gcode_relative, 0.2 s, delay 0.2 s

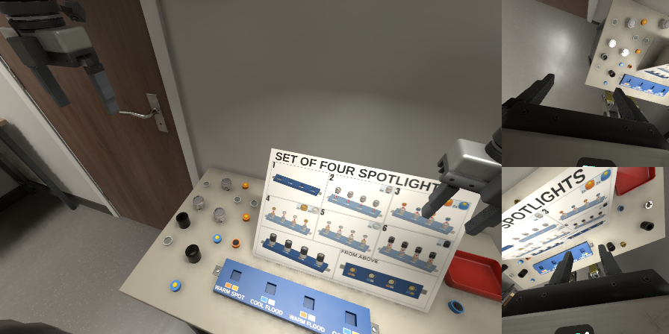R 385 -235 282, 0 1 -100, -27 -96 -1, 48. L 389 424 391, 0 0 -100, 0 -100 0, 110. Base. Camera 121 22 559, 71 20 -67, 27 -96 0

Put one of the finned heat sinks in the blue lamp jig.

T2 G91 G1 X-6.4 Y18.8 Z-10.8 A-0.7 B-0.5 C3.4 S110.0
